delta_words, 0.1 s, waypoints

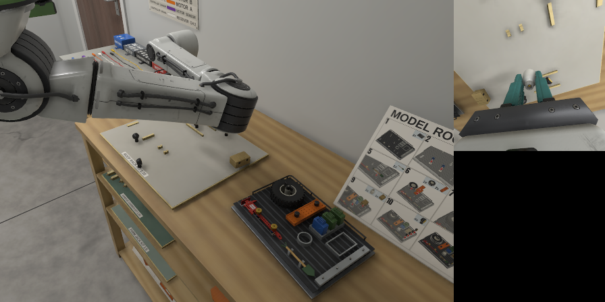R -119 529 899, -2 100 3, -53 -3 85, 27. Base. Camera 649, 2 60 80, 100 -3 0

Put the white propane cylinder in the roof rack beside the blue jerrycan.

R right 75 near 104 tipnear 2 tipright 1 close 6 B500500500
